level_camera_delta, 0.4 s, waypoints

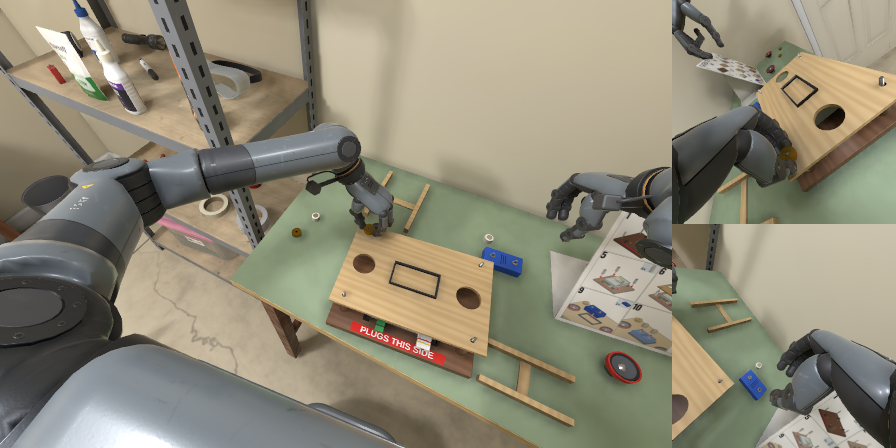R 390 412 310, 0 100 -2, 13 2 99, 30, tips 17 24 123, 26 70 124, 6 70 125, -13 40 67. L 78 565 416, 0 100 0, -91 1 42, 15, tips 18 -31 123, 25 -66 125, 6 -59 124, -14 -43 56. Base. Camera 1494, 0 80 60, 100 0 0

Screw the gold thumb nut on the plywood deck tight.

R500499499500500500501t500500500i500499500m500500500r500500500 L499500497500501501506t500504500i500497500m500497501r500500500 B500500500
